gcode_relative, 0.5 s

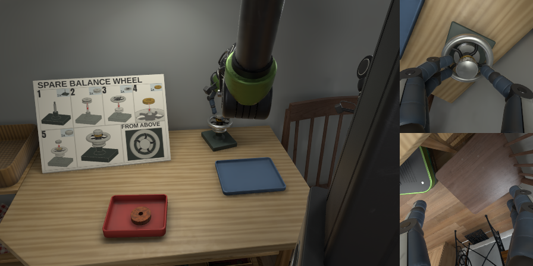R 566 -21 119, 0 0 -100, 100 0 0, 126, tips 0 -75 146, 12 74 147, -12 74 147. L 593 431 123, -1 -1 -100, 47 88 -1, 43, tips 0 31 145, 12 -29 147, -12 -30 147. Base. Camera -331 151 640, 79 31 -53, 37 -93 2

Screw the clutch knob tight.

T2 G91 G1 X-1.5 Y-0.1 Z0.3 A-0.2 B-0.1 C55.9 S36.4
T2 M100 (thumb) 0.0 -11.4 0.1
T2 M100 (index) 0.0 11.3 0.0
T2 M100 (middle) 0.0 11.9 0.0
